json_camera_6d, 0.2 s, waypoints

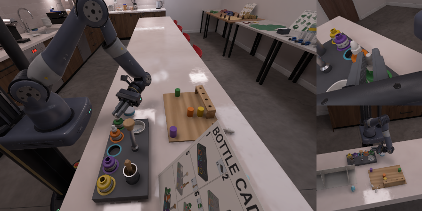R -178 36 608, -45 75 -48, -88 -27 39, 13. Base. Camera 508, -4 -77 -63
{"arm": {"position": [-0.178, 0.036, 0.608], "rotation": [-0.166, -0.601, -0.782, -0.878, -0.271, 0.395], "gripper": 0.013}, "base": [0.000, 0.000, 0.000]}

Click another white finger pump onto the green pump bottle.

{"arm": {"position": [-0.178, 0.038, 0.610], "rotation": [-0.167, -0.601, -0.782, -0.878, -0.270, 0.395], "gripper": 0.000}, "base": [0.000, 0.000, 0.000]}
